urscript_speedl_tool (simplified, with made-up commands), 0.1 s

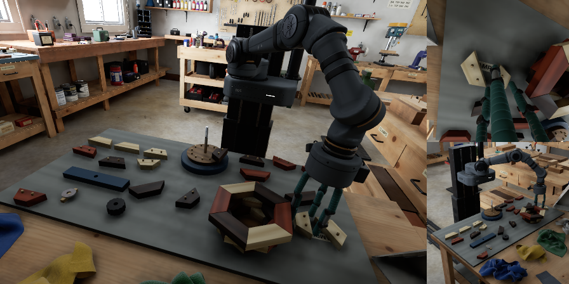R 272 420 413, -6 100 -1, -67 -5 -74, 58. Base. Camera 459, 4 47 88, 100 -8 0

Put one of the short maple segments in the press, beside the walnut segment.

speedl(in_tool([0.001, -0.002, 0.019, 0.01, -0.02, -0.02]), a=5)
rq_move(170)
set_base([0.000, 0.000, 0.00])
